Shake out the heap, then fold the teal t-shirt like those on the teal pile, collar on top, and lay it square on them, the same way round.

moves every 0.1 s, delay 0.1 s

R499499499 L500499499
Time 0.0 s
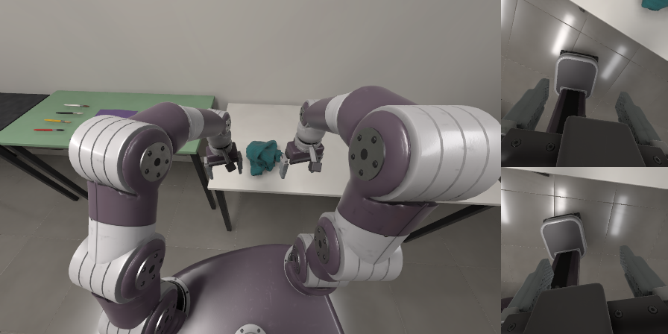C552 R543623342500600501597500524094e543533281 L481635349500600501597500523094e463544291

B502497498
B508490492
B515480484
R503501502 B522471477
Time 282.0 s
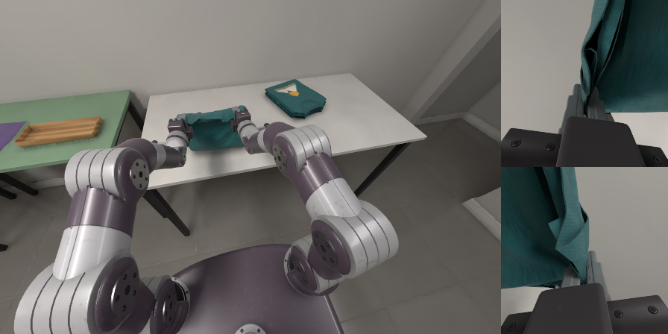C552 R487611415465508593497400508011e528564310 L437611402489509599501600491009e448560293

R500475499e500477500 L500476498e500478500
R500473499e501477498 L500474499e500477499
R500473499e501477499 L500473499e500477499
R500477499e500478500 L500477499e500478500
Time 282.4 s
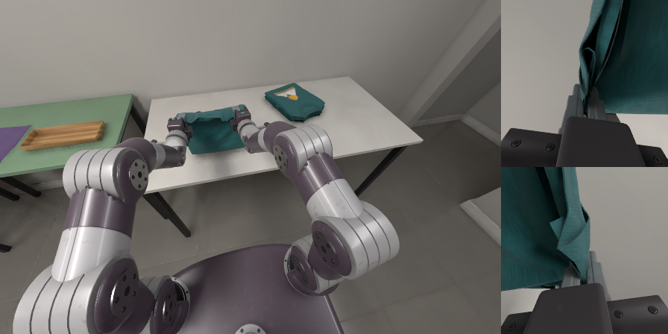C552 R487610415465508593497400508011e528563310 L437610402489509599501600491009e448560293

R501478499e500478500 L500478499e500479501
R501478499e500478500 L501478499e500479501
R500477499e500478500 L501477499e500478500
R500477498e500479500 L500478498e500479501
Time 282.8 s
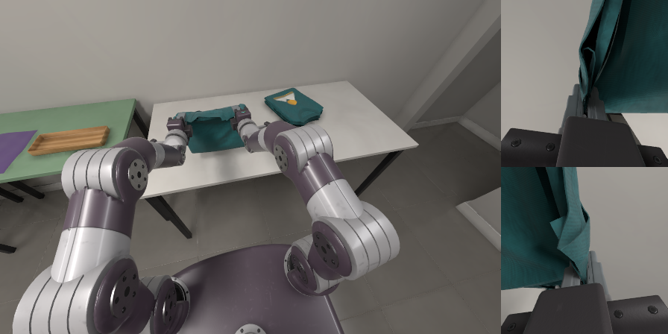C552 R487610415465508593497400508011e528563309 L437610402489509599501600491009e448560292

R500478498e500479500 L500478498e500479501
R500481499e500480502 L500481499e500481502
R500488499e499485504 L500488499e500486504
Re499493502
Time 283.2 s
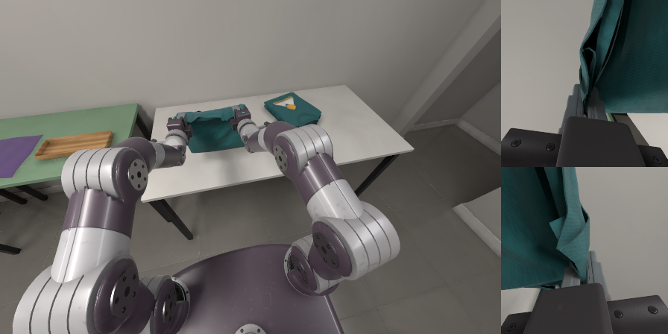C552 R487610415465508593497400508011e528563310 L437610402489509599501600491009e448560293

hold
R501499499
hold
hold
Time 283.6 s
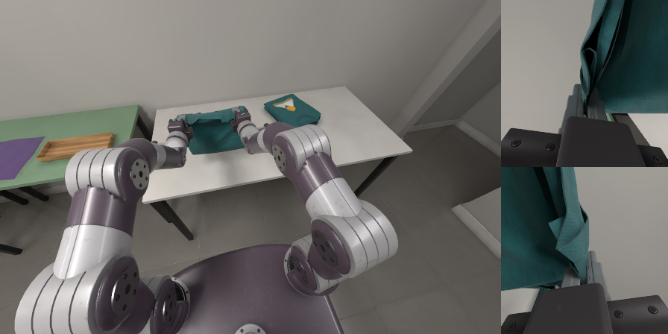C552 R487612415465508593497400508011e528564310 L437612402489509599501600491009e448561293

hold
hold
hold
hold
